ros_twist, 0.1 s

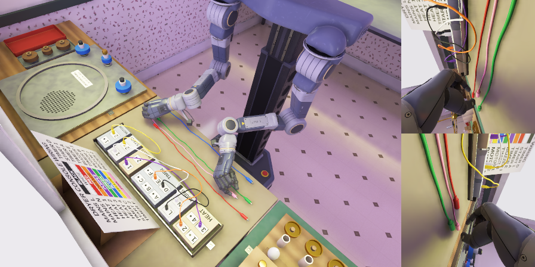R 435 -283 33, 1 -82 -57, 100 -1 4, 11, tips 15 29 124, 15 66 125, 6 43 74, -10 40 66, -22 39 59. L 442 239 33, 3 82 -57, -100 1 -4, 10, tips 15 -29 124, 15 -65 125, 7 -43 74, -10 -40 66, -22 -39 59. Base. Camera 883 437 920, -47 -41 -78, -71 70 7

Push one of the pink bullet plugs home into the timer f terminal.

right_twist: {linear: {x: -0.001, y: 0.003, z: -0.057}, angular: {x: 0.00, y: 0.00, z: 0.00}}
right_gripper: {position: 0.011}
right_thumb: {thumb_x: 0.000, thumb_y: 0.000, thumb_z: 0.000}
right_index: {index_x: 0.000, index_y: 0.000, index_z: 0.000}
right_middle: {middle_x: 0.000, middle_y: 0.000, middle_z: 0.000}
right_ring: {ring_x: 0.000, ring_y: 0.000, ring_z: 0.000}
right_little: {little_x: 0.000, little_y: 0.000, little_z: 0.000}
left_twist: {linear: {x: -0.001, y: 0.003, z: -0.058}, angular: {x: 0.00, y: 0.00, z: 0.00}}
left_gripper: {position: 0.010}
left_thumb: {thumb_x: 0.000, thumb_y: 0.000, thumb_z: 0.000}
left_index: {index_x: 0.000, index_y: 0.000, index_z: 0.000}
left_middle: {middle_x: 0.000, middle_y: 0.000, middle_z: 0.000}
left_ring: {ring_x: 0.000, ring_y: 0.000, ring_z: 0.000}
left_little: {little_x: 0.000, little_y: 0.000, little_z: 0.000}
cmd_vel: {linear: {x: 0.000, y: 0.000}, angular: {z: 0.00}}
